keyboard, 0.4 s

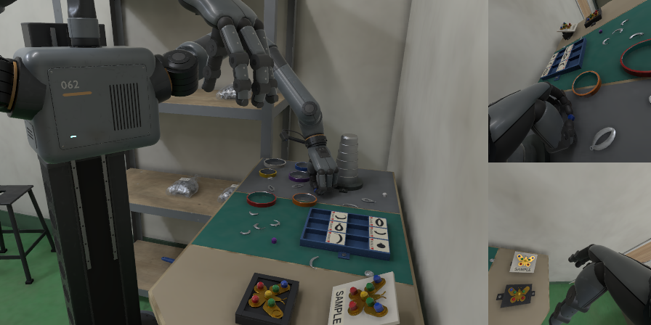R -13 68 490, 0 100 0, 63 0 -77, 96, tips 17 -13 122, 29 106 123, 6 107 125, -18 107 121. L 222 441 993, 0 100 0, -32 0 95, 1, tips 17 -33 107, 25 -57 109, 6 -44 75, -13 -41 67. Base. Camera 440, 0 33 94, 100 -1 0

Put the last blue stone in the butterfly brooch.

L> d1 r3 x1 thumb 1 -4 -1 index 0 5 -2 middle 0 0 -4 ring 0 0 -4
